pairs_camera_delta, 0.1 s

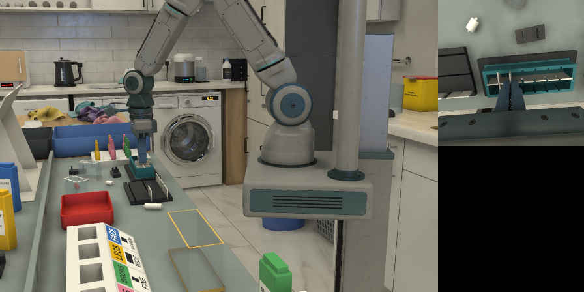R -226 37 1359, 1 98 21, -30 -20 93, 1. Base. Camera 381, -1 -98 -21

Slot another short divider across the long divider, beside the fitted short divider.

position x=+1 y=+3 z=+0 rotation rx=+0.0 ry=+0.0 rz=+0.0 grip=-1 | base forward=+0 left=+0 turn_left=+0.0
